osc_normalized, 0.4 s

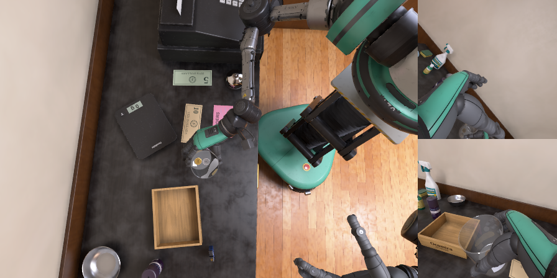R 554 -229 175, 49 32 -81, 75 -63 20, 85, tips 15 -9 124, 21 90 126, 4 92 126, -13 88 122, -28 84 109. L 498 59 517, -4 -100 -5, -100 4 1, 96, tips 15 12 123, 21 -106 124, 4 -106 125, -13 -107 122, -28 -104 102. Camera 586 -147 1005, -11 -14 -98, -74 67 -1

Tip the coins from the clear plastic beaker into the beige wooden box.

[0.359, -0.033, 0.017, -0.421, 0.059, 0.085, -0.45, -0.008, 0.001, -0.004, 0.000, 0.000, 0.000, 0.004, 0.007, -0.005, 0.005, 0.006, 0.000, 0.000, 0.000, 0.000, 0.000, 0.000, 0.000, 0.000, 0.000, 0.000, -1.00, 0.000, 0.000, 0.000, 0.000, 0.000, 0.000, 0.000, 0.000, 0.000, 0.000, 0.000, 0.000, 0.000, 0.000, 0.000]
